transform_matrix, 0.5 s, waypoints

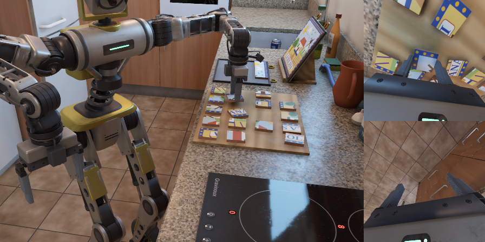R 410 -397 72, 0 0 -100, 0 100 0, 110. L 325 347 44, 0 0 -100, 79 -62 0, 55. Base. Camera 1072 -652 584, -63 62 -47, 69 72 1
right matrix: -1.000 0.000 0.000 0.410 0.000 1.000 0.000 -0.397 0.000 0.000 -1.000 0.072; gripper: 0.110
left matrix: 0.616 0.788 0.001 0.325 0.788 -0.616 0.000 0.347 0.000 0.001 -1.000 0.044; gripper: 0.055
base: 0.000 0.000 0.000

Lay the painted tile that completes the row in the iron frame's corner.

right matrix: -1.000 0.000 0.000 0.410 0.000 1.000 0.000 -0.396 0.000 0.000 -1.000 0.072
left matrix: 0.950 0.311 -0.001 0.304 0.311 -0.950 0.005 0.431 0.000 -0.005 -1.000 0.059; gripper: 0.049
